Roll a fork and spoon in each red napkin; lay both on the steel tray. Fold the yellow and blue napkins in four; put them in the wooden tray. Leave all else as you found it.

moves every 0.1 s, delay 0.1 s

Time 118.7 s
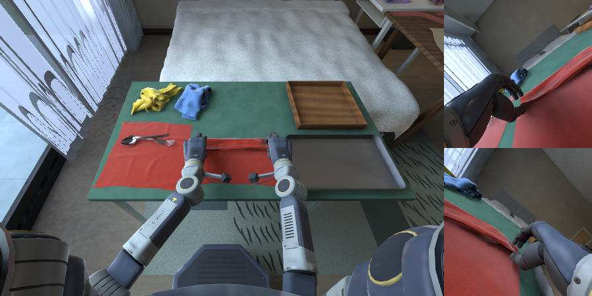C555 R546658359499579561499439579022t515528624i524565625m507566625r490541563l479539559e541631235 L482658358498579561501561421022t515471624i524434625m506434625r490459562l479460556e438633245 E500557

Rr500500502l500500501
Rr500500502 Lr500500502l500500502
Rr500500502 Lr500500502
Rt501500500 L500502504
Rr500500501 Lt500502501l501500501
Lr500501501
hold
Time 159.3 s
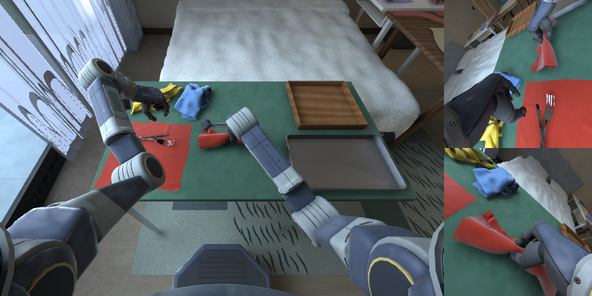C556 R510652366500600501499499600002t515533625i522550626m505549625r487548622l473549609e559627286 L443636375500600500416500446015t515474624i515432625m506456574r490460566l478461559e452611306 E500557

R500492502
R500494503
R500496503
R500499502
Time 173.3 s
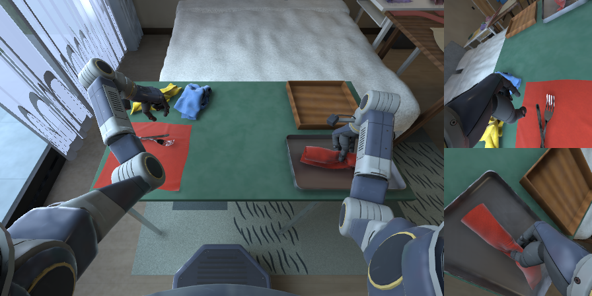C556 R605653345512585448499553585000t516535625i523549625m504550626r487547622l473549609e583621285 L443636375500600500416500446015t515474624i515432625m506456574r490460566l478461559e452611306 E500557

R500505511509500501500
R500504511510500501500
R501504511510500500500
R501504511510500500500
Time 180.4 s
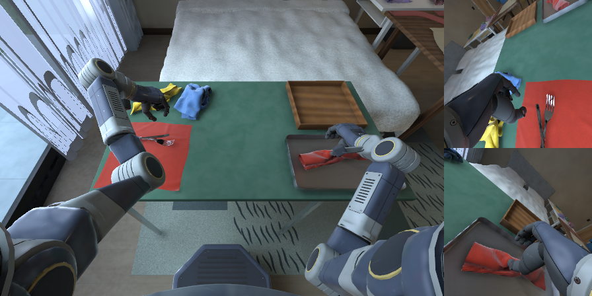C555 R594642350500598520498480598045t515516624i521577626m504577626r488578621l473580609e563634260 L443636375500600500416500446015t515474624i515432625m506456574r490460566l478461559e452611306 E500557

R478498504498497500500
R477499505498498501500
R477499506498498501500
R477499506498497500500
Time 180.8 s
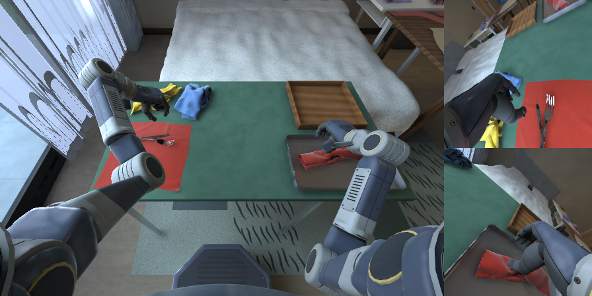C555 R584640351499598517495483598045t515516624i521577626m504577626r488578621l473580609e563634260 L443636375500600500416500446015t515474624i515432625m506456574r490460566l478461559e452611306 E500557

R477499506498497500500
R477500506498498500500
R476500506499498500500
R476499506499497500500
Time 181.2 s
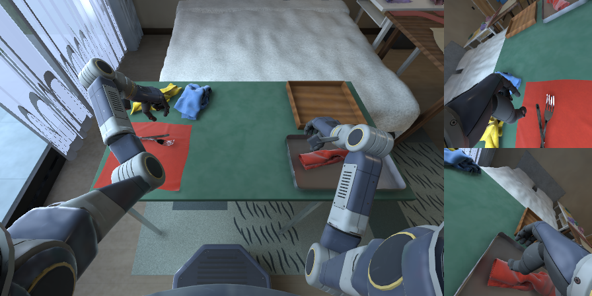C555 R574639352499599515491485599045t515516624i521577626m504577626r488578621l473580609e562634261 L443636375500600500416500446015t515474624i515432625m506456574r490460566l478461559e452611306 E500557

R477499506498497500500
R477499506498498500500
R476500505498498500500e499501493
R476499505498498500500
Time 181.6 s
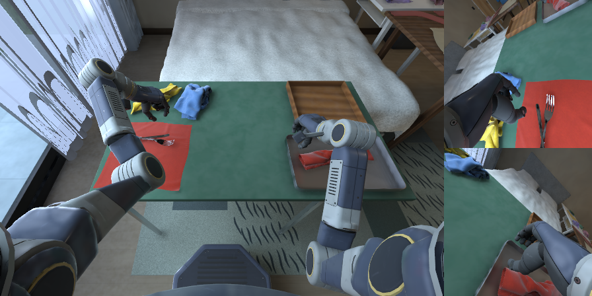C555 R564638354499599512488488598045t515516624i521577626m504577626r488578621l473580609e564633263 L443636375500600500416500446015t515474624i515432625m506456574r490460566l478461559e452611306 E500557

R477499506499497500500
R476500506499497500500
R477500506498498500500
R479500505498498500500
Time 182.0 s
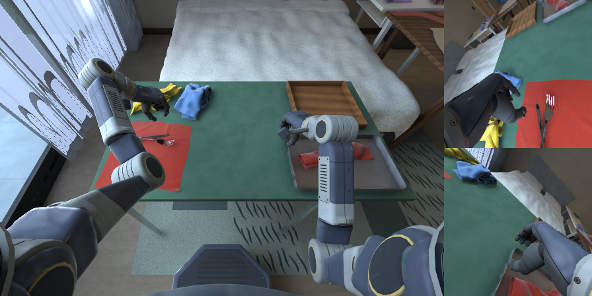C555 R553637355499599510484490598045t515516624i521577626m504577626r488578621l473580609e565633266 L443636375500600500416500446015t515474624i515432625m506456574r490460566l478461559e452611306 E500557

R482500505499498500500
R486500505499498501500
R490501504
R494502502
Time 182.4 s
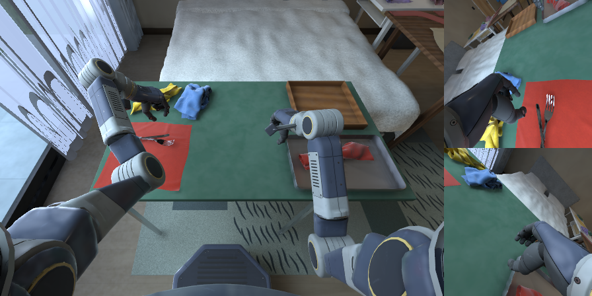C555 R546636356498600508482492598045t515516624i521577626m504577626r488578621l473580609e566632269 L443636375500600500416500446015t515474624i515432625m506456574r490460566l478461559e452611306 E500557

hold
hold
hold
hold
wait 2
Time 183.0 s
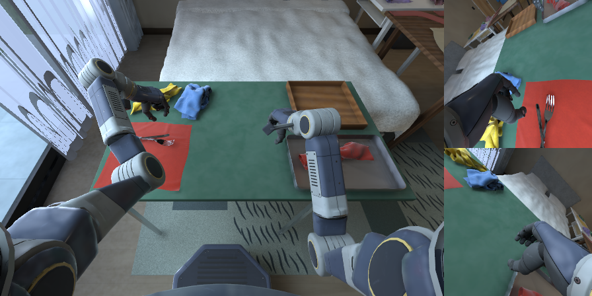C555 R545636356498600508482492598045t515516624i521577626m504577626r488578621l473580609e566632269 L443636375500600500416500446015t515474624i515432625m506456574r490460566l478461559e452611306 E500557

R500503502
hold
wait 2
B501504500
B504514500
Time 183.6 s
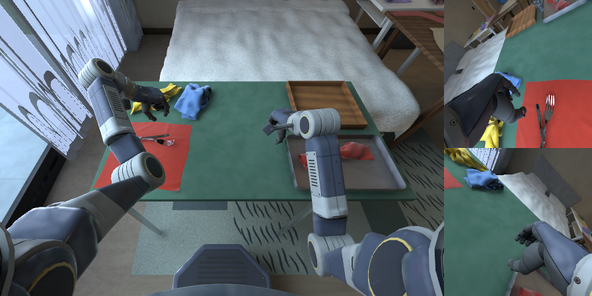C555 R545636356498600508482492598045t515516624i521577626m504577626r488578621l473580609e565632269 L443636375500600500416500446015t515474624i515432625m506456574r490460566l478461559e452611306 E500557

B508528500
B512542500
R494501504 L493504505499499499500 B514551500
B515555500
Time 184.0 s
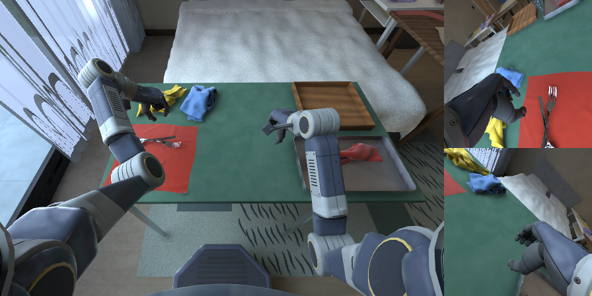C555 R544636357497600508482492598045t515516624i521577626m504577626r488578621l473580609e561632271 L442636376499600500416499446015t515474624i515432625m506456574r490460566l478461559e447611308 E500557

L499502503 B515553500
B513546500
B510535500
B506521500
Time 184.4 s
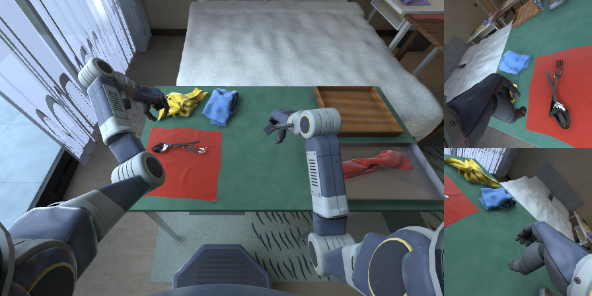C556 R546636356498600508482492598045t515516624i521577626m504577626r488578621l473580609e566632269 L443637375500600499416500446015t515474624i515432625m506456574r490460566l478461559e452611306 E500557

hold
hold
hold
hold
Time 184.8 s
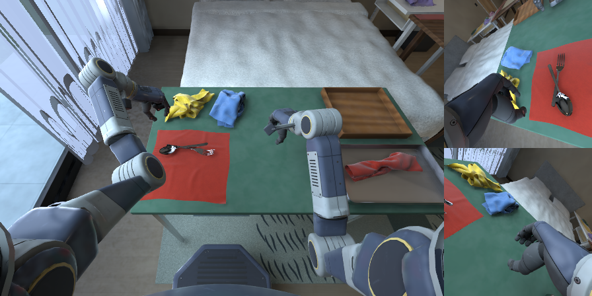C555 R546636356498600508482492598045t515516624i521577626m504577626r488578621l473580609e566632269 L443636375500600499416499446015t515474624i515432625m506456574r490460566l478461559e453611306 E500557

hold
hold
hold
hold
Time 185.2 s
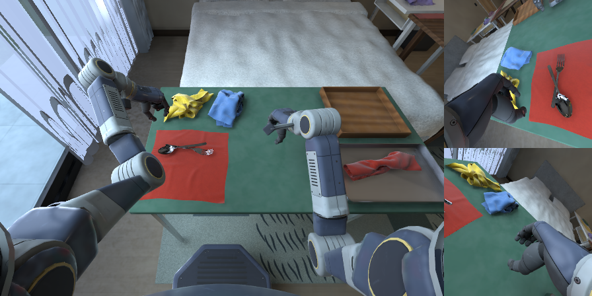C556 R546636356498600508482492598045t515516624i521577626m504577626r488578621l473580609e566632269 L443636375500600499416500446015t515474624i515432625m506456574r490460566l478461559e453611306 E500557

hold
hold
Ri500501500
Rt500495501i499506501m500494497r500497500 L499502503
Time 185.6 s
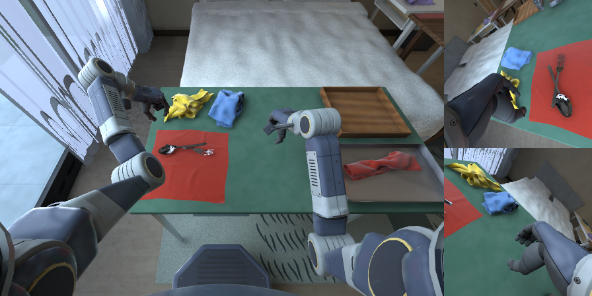C555 R546636356498600508482492598045t515516624i521577626m504577626r488578621l473580609e565632269 L443636375500600499416500446015t515474624i515432625m506456574r490460566l478461559e452611306 E500557

Rt500486501i497516501m501478484r500481492l501492499
R500501502t500478500i495523499m502468465r502465472l505469488
Rt500477498i495521497m502476458r502468455l507459466
Rm501489468r502483457l504472457
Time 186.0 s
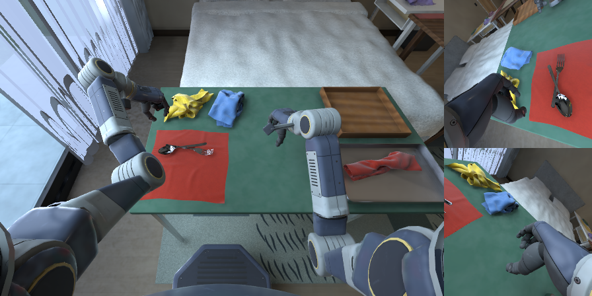C555 R546636356498600508482492598059t515499625i517598626m505548599r488549602l476557603e566632269 L443636375500600499416500446015t515474624i515432625m506456574r490460566l478461559e452611306 E500557

Rm501498487r501496477l501490466
Rm500499494l500500486
Rm500500497r500500498
R499502502t500505501i500494501r500501496l501501496 Lt500502500i500499500
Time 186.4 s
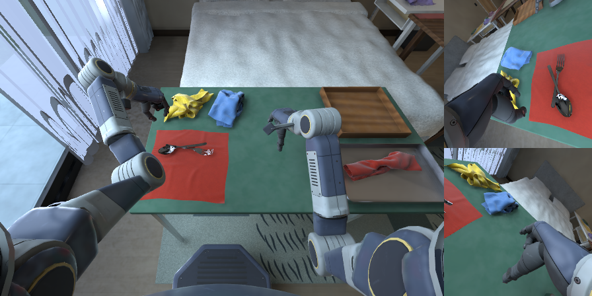C555 R546636356498600508482492598070t515488623i515604624m506543576r490539570l478538563e566632269 L443636375500600499416500446015t515474624i515432625m506456574r490460566l478461559e452611306 E500557

R496503504500497500500t500511501i500488501 L499503503
R492503505499494500500t500515501i500488501 L499504504500501500500
R488504507499491499500t500513500i500493499 L499505504500502500500
R485504509499489499500t500512500i500492499 L498505504500502500500
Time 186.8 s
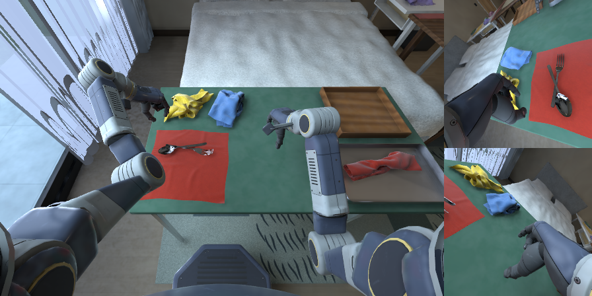C555 R543636357498600507476492597051t515501625i515591626m506543574r490540566l479539559e566631272 L443637375500600499415499447017t515475624i515431625m506456575r490460566l478461559e452611307 E500557

R482504510499487500500t500513500i500490500 L498506504500503500500
R480504511499485500500t500513500i500489500 L498507505500503500500
R479505511499484499500t500511500i500488500 L498507505500503500500
R478505511499484499500t500509500i500489500 L498507505500503499500
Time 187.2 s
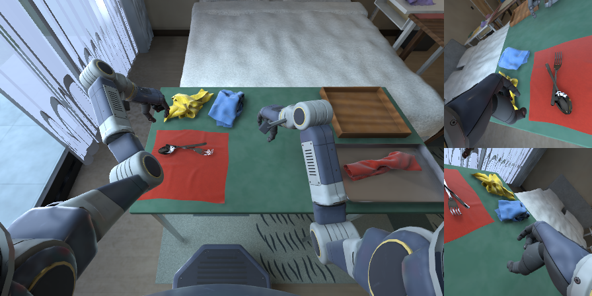C555 R535637361497600505457494590029t515516625i515579626m506543574r490540566l479539559e568629278 L442639376499600500413499450017t515475624i515431625m506456575r490460566l478461559e451610307 E500557

R479505511499485500500t500501499i500495499 L498507505500503499500
R479506511499485500500t500498500i500498500 L498507504500502500500
R479507512499485499500t500500499i500498500 L497507505500503500500
R478508512499485499500t501512498i501487498m500500498r500500498l500500499 L497509505500503500500
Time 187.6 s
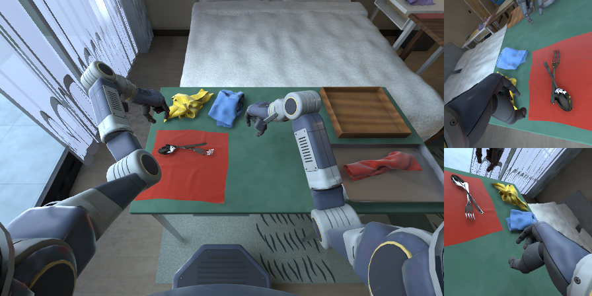C556 R526639364498600503437496578023t515520624i515572625m506543574r490540566l479539559e569625286 L442641376500600500411500454017t515475624i515431625m506456575r490460566l478461559e449609307 E500557

R478510513499485500500t500504500i500498500m500501500r499500500l500500501 L498510506501503499500
R477511514500485500500t500506499i500493498m500500499r500500499l500500499 L498511506500503499500
R477512514500485500500t499497501i499505501m500500501r500500501l500500501 L498511506500503499500
R477513514500485500500 L498511506500503500500
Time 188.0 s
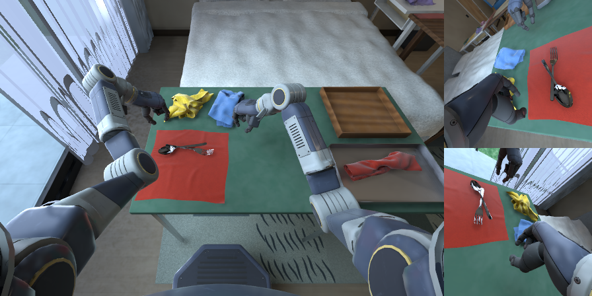C556 R516642369498600502421497561012t515527623i516564624m506544573r490540565l479539559e568620295 L441644377501600500409501458017t515475624i515431625m506456575r490460566l478461559e448609308 E500557

R477514514500486500500 L497512506500503500500
R477514514500486500500 L497512507500503499500
R479515513500486500500 L498514507501503499500
R482517512500487500500 L498515507501503500500
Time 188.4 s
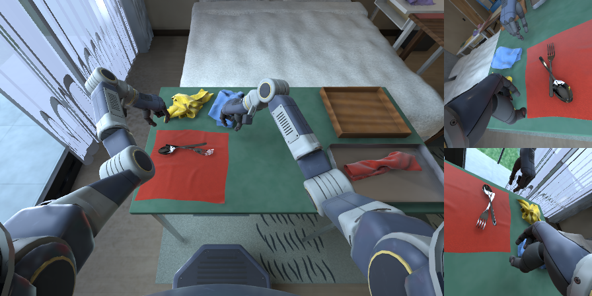C556 R506647374498600501410498543016t515524624i515569625m506543574r490540566l479539560e563615303 L440649378501600500407501463017t515475624i515431625m506456575r490460566l478461559e445608309 E500557

R487519509500490500500 L498516506500502500500
R492519507500494500500 L499515506
R496516506500497500500 L499514505500501500500
R497512505500498500500 L499511505
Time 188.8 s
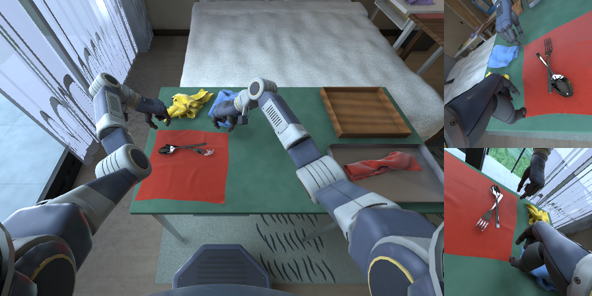C556 R501654376499600501405498531017t515524624i515569625m506543574r490540566l479539560e560612306 L440654379501600501406502465017t515475624i515431625m506456575r490460566l478461559e444607309 E500557

R499508504
hold
hold
hold
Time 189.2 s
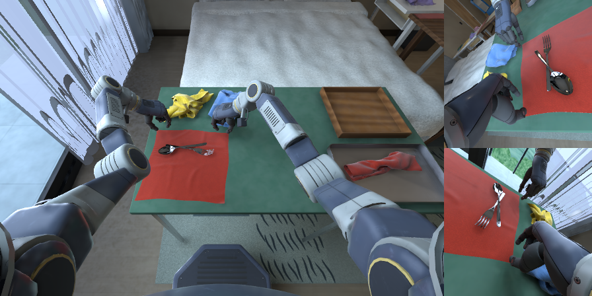C556 R501656376498600501405498530017t515524624i515569625m506543574r490540566l479539560e559612306 L439656379501600501406501466017t515475624i515431625m506456575r490460566l478461559e444607309 E500557

hold
hold
L500503504
L500503503
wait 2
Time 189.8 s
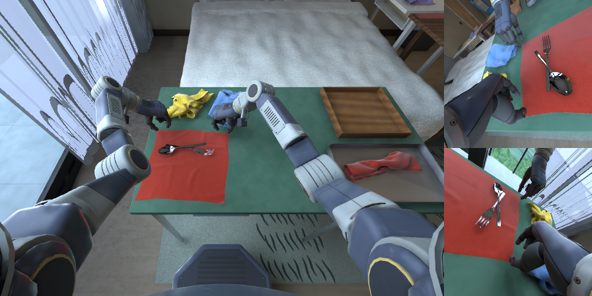C556 R501656376498600501405498530017t515524624i515569625m506543574r490540566l479539560e559612306 L440656378501600501406501466017t515475624i515431625m506456575r490460566l478461559e444608309 E500557

hold
R499504504 L500504505
R499505504 L500505505
R498506503 L500506504
R498507503 L499507504499500499500
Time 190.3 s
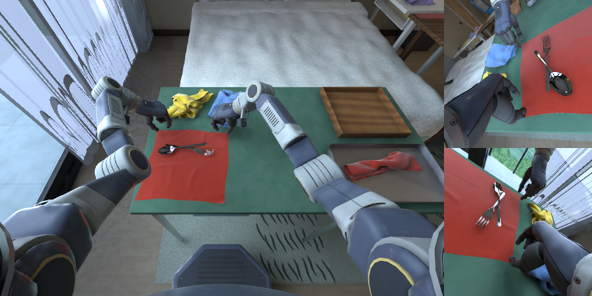C556 R501657376498600501405498530017t515524624i515569625m506543574r490540566l479539560e559612306 L440657378501600501406501466017t515475624i515431625m506456575r490460566l478461559e444608309 E500557

R498509503 L499509504
R497510504 L499509505
R497509504 L500509505
R498508503 L500508505
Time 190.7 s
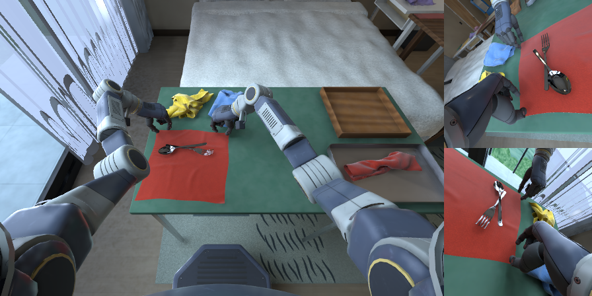C556 R500659376499600501405498530017t515524624i515569625m506543574r490540566l479539560e558612306 L440659378502600500406502466017t515475624i515431625m506456575r490460566l478461559e443607309 E500557

R499507503 L500507505
R499506504
L499504504
hold
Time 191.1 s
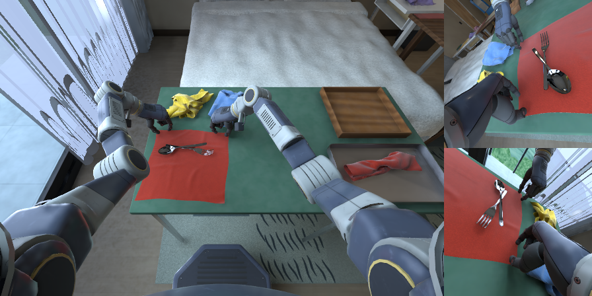C556 R499660376498600501405498530017t515524624i515569625m506543574r490540566l479539560e558612306 L440660378502600500406502466017t515475624i515431625m506456575r490460566l478461559e443608308 E500557

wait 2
R500504503 L500504506
R500506503 L500505506
R500507504 L499506505
R500508504 L499507505
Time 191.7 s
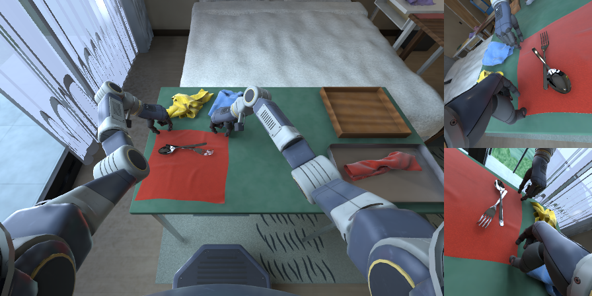C555 R499661376498600501405498530016t515524624i515569625m506543574r490540566l479539560e558612306 L440661378502600501406502466017t515475624i515431625m506456575r490460566l478461559e443608309 E500557

L500508505
Lt500501501
Rt500500501 L500507505
hold
Rt500500501 L499508505
